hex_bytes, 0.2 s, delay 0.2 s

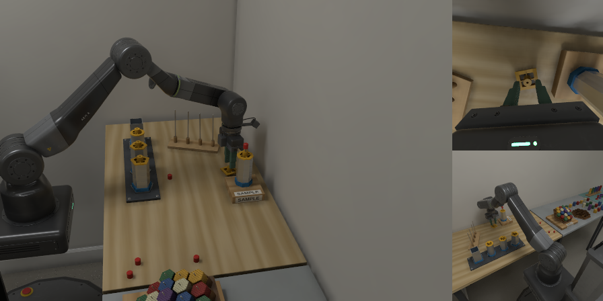R 45 828 1340, 0 100 -1, 39 0 -92, 32. Base. Camera 1672, 2 50 86, 100 -4 0

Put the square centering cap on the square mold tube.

7FF7FE844800800800E59800800800
